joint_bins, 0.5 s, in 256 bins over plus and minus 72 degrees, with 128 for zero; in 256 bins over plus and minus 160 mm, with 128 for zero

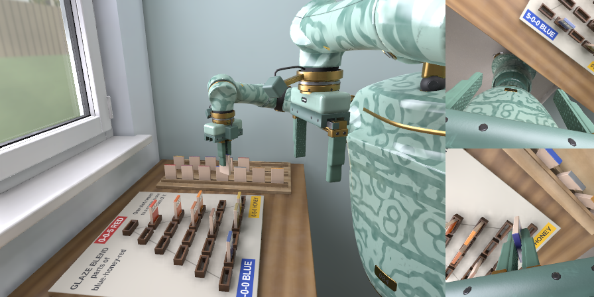R joints 117 91 -91 124 -128 126 53, 374 -424 142, 0 -1 -100, -90 -44 0, 7. L joints 140 11 -86 109 -87 107 -120, 328 -14 275, 0 0 -100, -7 -100 0, 110. Torso joints 229. Base. Camera 611 428 466, -25 -92 -31, -96 28 -4

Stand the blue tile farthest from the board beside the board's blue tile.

123 89 129 118 137 117 190 1 128 128 128 128 128 128 128 255 128 128 128 128
